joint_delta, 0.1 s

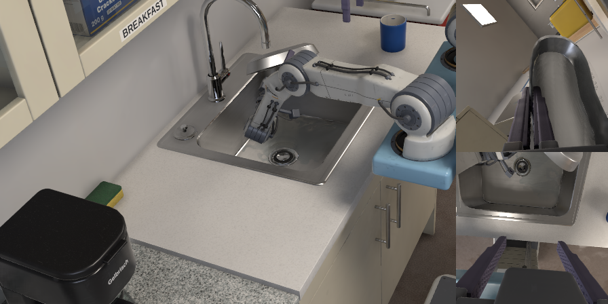R joints -8 -6 115 0 71 8, 564 -143 482, 0 0 -100, 0 -100 0, 80. L joints -14 89 61 115 107 -97, 767 -157 305, -1 -89 45, 60 -37 -71, 3. Torso joints 797. Camera -98 1462 1357, 46 -66 -60, -86 -48 -13

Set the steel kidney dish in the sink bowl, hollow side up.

L527463556406375644497
